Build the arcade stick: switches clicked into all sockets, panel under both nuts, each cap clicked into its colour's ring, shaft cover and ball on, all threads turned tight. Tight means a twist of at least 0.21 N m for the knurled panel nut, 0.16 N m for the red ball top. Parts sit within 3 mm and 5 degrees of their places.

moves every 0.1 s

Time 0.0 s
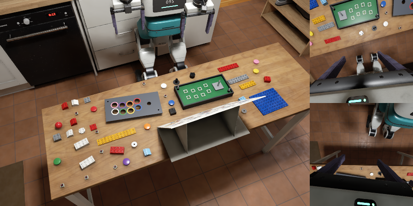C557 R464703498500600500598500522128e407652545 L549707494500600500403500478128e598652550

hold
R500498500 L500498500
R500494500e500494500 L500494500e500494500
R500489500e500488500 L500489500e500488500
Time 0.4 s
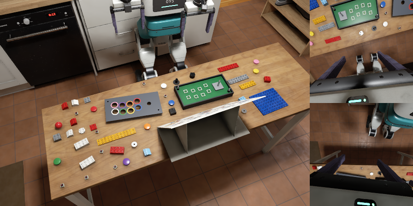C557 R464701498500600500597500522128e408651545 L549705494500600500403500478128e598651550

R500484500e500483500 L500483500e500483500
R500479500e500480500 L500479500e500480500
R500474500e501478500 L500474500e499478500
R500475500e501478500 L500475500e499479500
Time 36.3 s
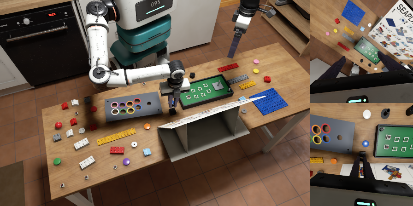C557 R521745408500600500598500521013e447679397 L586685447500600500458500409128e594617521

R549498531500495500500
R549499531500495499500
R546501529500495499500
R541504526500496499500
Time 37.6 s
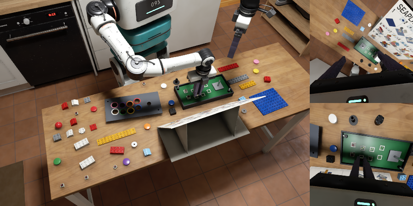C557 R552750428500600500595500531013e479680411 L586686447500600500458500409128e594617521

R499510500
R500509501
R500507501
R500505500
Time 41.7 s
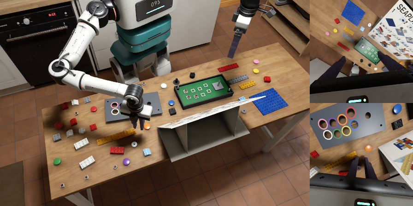C557 R476748375500600500596500472023e406675401 L586685447500600500458500409128e594617521

R465501455500512501500
R467501453499512501500
R470501451499512500500
R472501450499511500500
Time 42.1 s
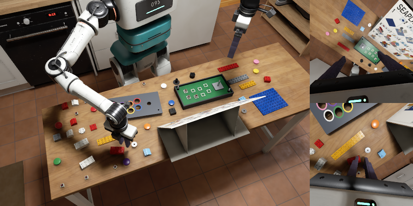C557 R461748354500600501589500454023e403674402 L586685447500600500458500409128e594617521

R475503452499510500500
R478506455499509500500
R483509464499506501500
R489512476499504501500
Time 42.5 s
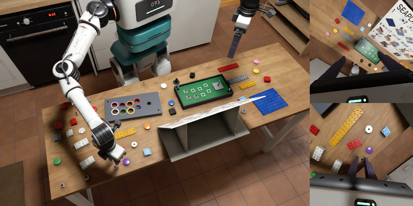C557 R452751337500600501583500444023e411675399 L586686447500600500458500409128e594617521

R495511487
hold
hold
hold
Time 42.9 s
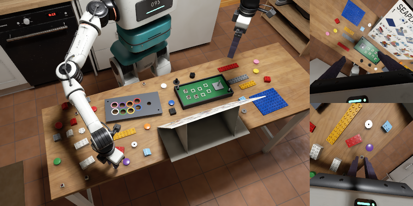C557 R451753335500600500582500443023e414676398 L586685447500600500458500409128e594617521

hold
R501508499
R502515499
R502516500
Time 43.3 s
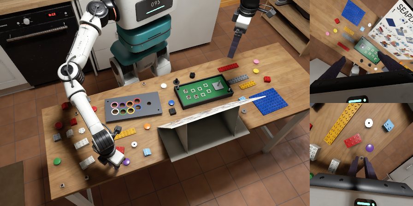C557 R452758334500600500583500444023e415677398 L586686447500600500458500409128e594617521

R501514500
R500510500
R500506500
hold
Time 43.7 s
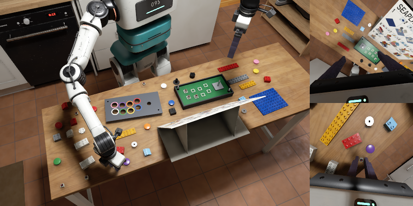C557 R452762334500600500582500443023e416679399 L586686447500600500458500409128e594617521

hold
R500500500499500500477
hold
R500500500
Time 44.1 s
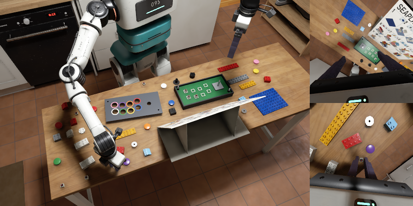C557 R452762334500600499583500444013e415679399 L586685447500600500458500409128e594617521

hold
hold
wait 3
R500486500
R501472503
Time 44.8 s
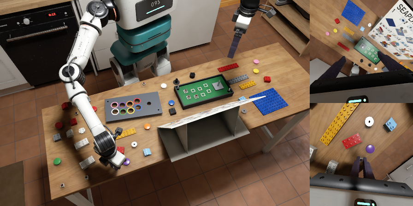C557 R452759334500600499583500444013e415678399 L586686447500600500458500409128e594617521

R506472515
R513479530501502500500
R519487543501504500500
R523493552501505500500
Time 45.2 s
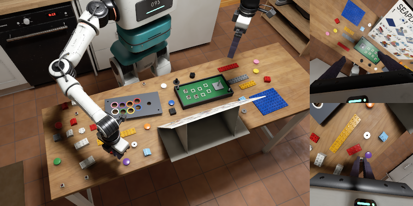C557 R457749346500600499581499441013e406674401 L586686447500600500458500409128e594617521

R525497555501507500500e485496506
R527498555502508500500
R530499554502509499500
R533499553501509499500
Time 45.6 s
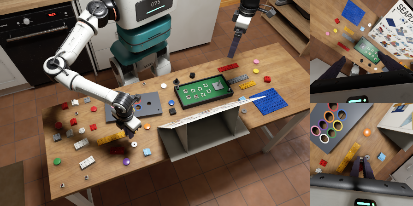C557 R469748370500600499573499432013e401674403 L586686447500600500458500409128e594617521

R536499551501509500500
R538499549501509500500
R540499547501509500500
R540498545501509500500
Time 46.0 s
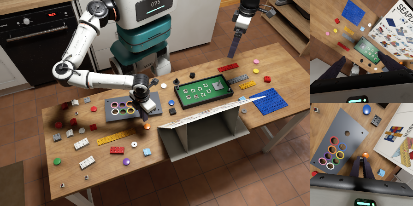C557 R486747392500600499563500423013e411678400 L586686447500600500458500409128e594616521

R542498544501509500500
R544498542500508499500e545508494
R545498540500508499500e549505496
R547498539500509499500e552507500
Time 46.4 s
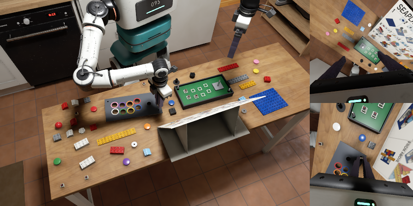C557 R505746411500600499553500415013e431681397 L586686447500600500458500409128e594616521

R548498536500509500500e556508505
R550498534500509500500e557507510
R552498532500509499500
R553499529500508499500
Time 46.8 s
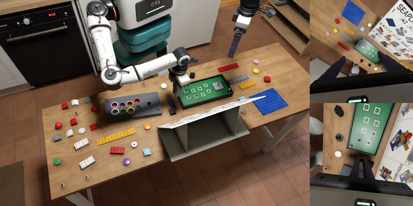C557 R527745426499600499540500408013e457684401 L586685447500600500458500409128e594617521

R550501526500507499500
R545504523500506499500
R533509516500504498500
R520512509500502498500
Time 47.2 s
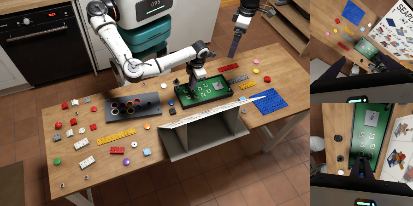C557 R545747436499600500532500405013e476685411 L586686447500600500458500409128e594617521

R509508503
hold
R500501500
hold
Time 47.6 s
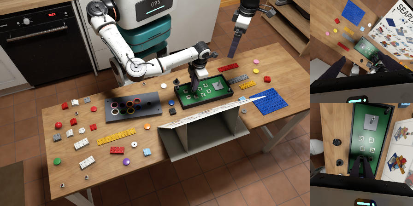C557 R549749438500600500531500405013e478685412 L586686447500600500458500409128e594617521

hold
hold
R500503500
R500507500
R500509501
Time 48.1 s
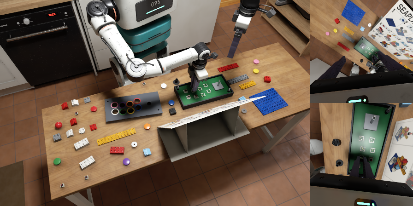C557 R549751438500600500531500405013e478686413 L586686447500600500458500409128e594617521

R500508500
R500507500
R500505500
R500503500
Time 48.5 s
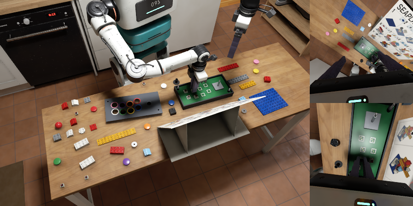C557 R548754438500600500531500405013e478687413 L586686447500600500458500409128e594617521

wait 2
R500503500
R500506500
R500508500
R500510500
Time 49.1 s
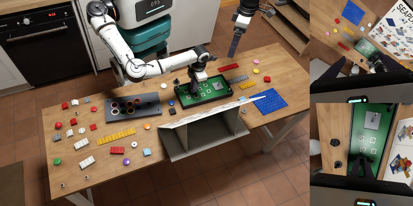C557 R549754438500600500531499405013e478688413 L586685447500600500458500409128e594616521

R500510500
hold
R500506500
R500503500
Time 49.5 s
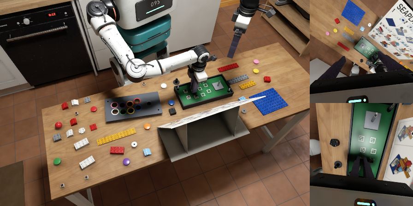C557 R549755438500600500531500405013e478688413 L586686447500600500458500409128e594617521

R500500500
R500498500
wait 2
R500498500500501500510
R500498500500500500507
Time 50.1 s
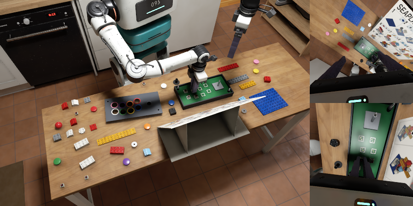C557 R549755438500600500531500405013e477688413 L586685447500600500458500409128e594617521

hold
hold
hold
hold
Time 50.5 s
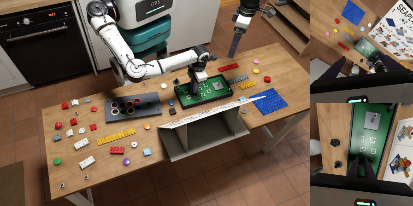C557 R549754438500600500531500405020e477687413 L586685447500600500458500409128e594617521

R499493500500501501500 L500494500
R498481501500502501500 L500481500
R491474503499506501503 L500471500
R480476505499512502500 L500470500
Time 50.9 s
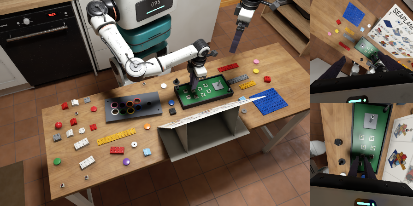C557 R545746439499600499524499403020e477684412 L587676447500600500458500409128e593615521

R468483508499519504500e486496489 L499471500e491489499
R455493511500526505500e480495486 L500470500
R447501513500529506500e473492482 L500477500
R445505514501529507500e472498485 L500490500
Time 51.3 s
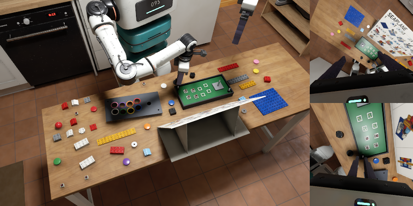C557 R525743444492600500485499401021e468682405 L586665447500600500458500409128e590611521

R445506514502529507500e469500486
R445507514503530506500e465499487
R445507514503530506500e461503489 L500500500
R445507515504530506500
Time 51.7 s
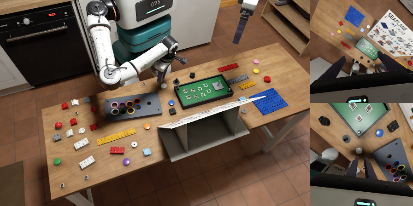C557 R501746450486599509443500418023e453682399 L586666447500600500458500409128e589610521

R448509514505529506500
R453511512505528505500
R463513510504523504500
R476515506503516502500
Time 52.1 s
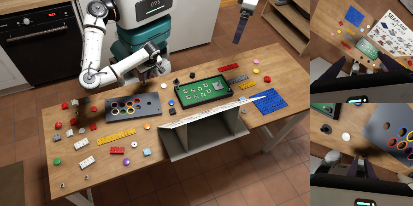C557 R483751454487597520416500445023e431687399 L586666447500600500458500409128e589610521

R488512503502509502500 L500500500
R496505501
hold
R500500500
hold
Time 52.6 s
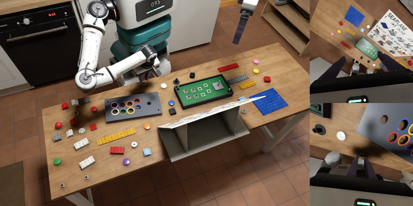C557 R481753455486597522414499449023e427688400 L586666447500600500458500409128e589610521

R500504500
R501511500
R501516500
R500516499
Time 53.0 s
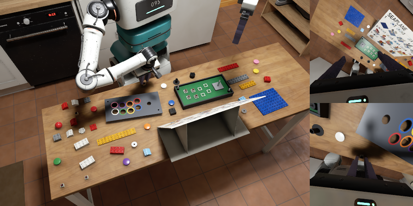C557 R481757455486597522414499449023e427690400 L586666447500600500458500409128e589610521

R500512499
R500508500
R500505500
R500502500
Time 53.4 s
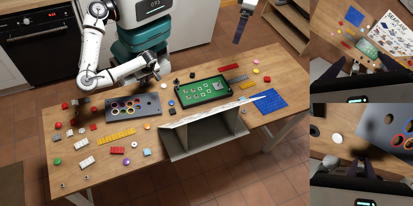C557 R481761454486597522414499449023e426692401 L586666447500600500458500409128e589610521

hold
R500500500500500500477
hold
hold
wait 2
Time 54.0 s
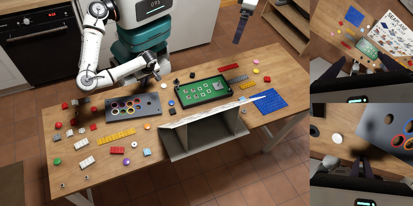C557 R481761454486597522414499449013e426692401 L586666447500600500458500409128e589610521

hold
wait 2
R500485500 L500496500500491500500
R502471500 L500492500500482500500
R512467498500501500500 L500491500500477500500
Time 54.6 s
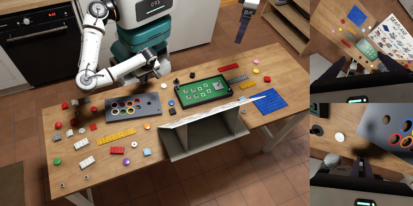C557 R482755454487597522414500449013e427689400 L586664447500600500470500404128e588609521

R524469496 L500493500500474500500
R538472493500502500500 L500499500500476500500
R549476491500504500500 L500503500500481500500e496495502
R555482490500504500500 L500503500500489500500
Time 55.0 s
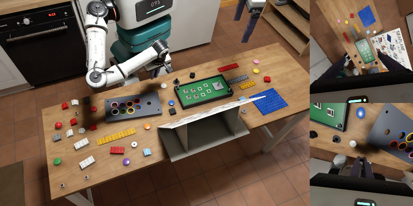C557 R497742452487597523412499453013e442685398 L586663447500600500506500400128e586607521

R556488490500504499500
R557494490499505499500
R558498489499505499500
R558499489499504499500
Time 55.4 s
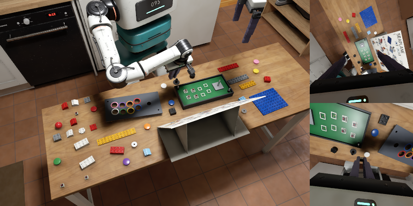C557 R519739448488596523409499458013e462682402 L586663447500600500509500400128e586607521

R558500489499505498500
R558502488499505498500
R556504489499504499500
R546511490499504499500
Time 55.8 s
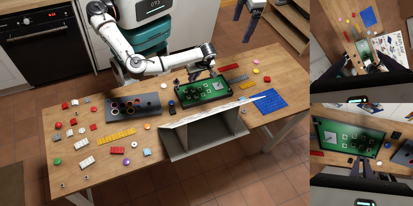C557 R545739443489596525407499464013e482678413 L586663447500600500508500400128e586607521

R534519492499504498500
R520523494499503498500
R509523497499502499500
R503515498
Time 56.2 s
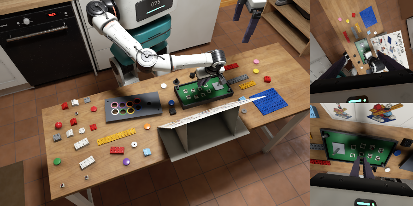C557 R558748441491596525405499469013e489680420 L586663447500600500508500400128e586607521

hold
hold
hold
R500506499
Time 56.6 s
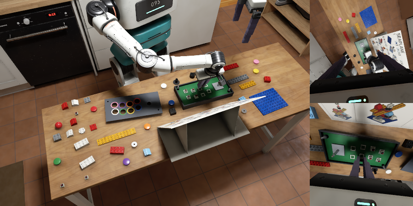C557 R558749441492597524405500469013e489680420 L586663447500600500508500400128e586607521

R500510499
R500511500
R500509500
R500507499
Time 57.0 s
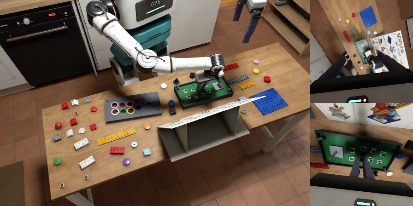C557 R558753441491597525405499469013e489682421 L586663447500600500508500400128e586607521

R500505499
R500503500
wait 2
R500505500
R500508499
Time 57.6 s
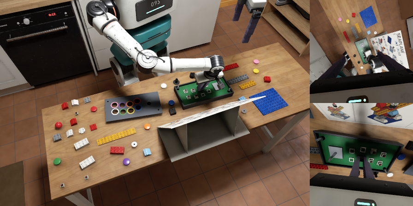C557 R558754440491597525405500469013e489683421 L586663447500600500508500400128e586607521

R500510499
R500511499
R500511499499501499500
R500510499
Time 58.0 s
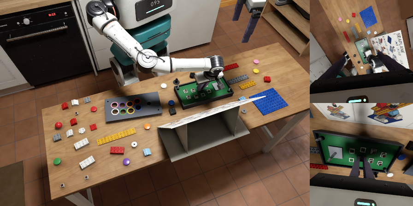C557 R558754441492597525405500469013e489683421 L586663447500600500508500400128e586607521

R500507499
R500504499
R500501499
R500499499
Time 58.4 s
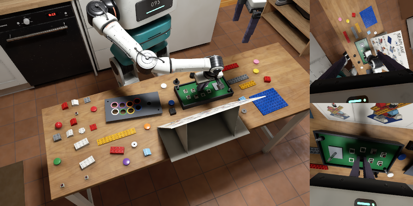C557 R558754441492597525405500469013e488683421 L586663447500600500508500400128e586607521

hold
hold
R500499499500500500510
R500499499500500501507
hold
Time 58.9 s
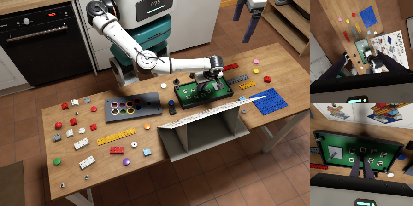C557 R558754441492597525405500469013e489683421 L586663447500600500508500400128e586607521

R500499499499500500500
hold
hold
R499494500
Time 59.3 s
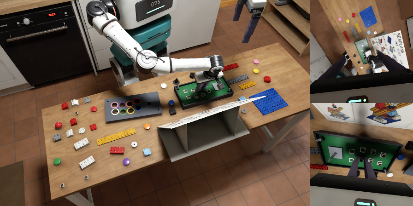C557 R558754440492597524405500469020e489683421 L586663447500600500508500400128e586607521

R497483499
R486479493500498500503
R469484484500496500500
R456491477501494500500
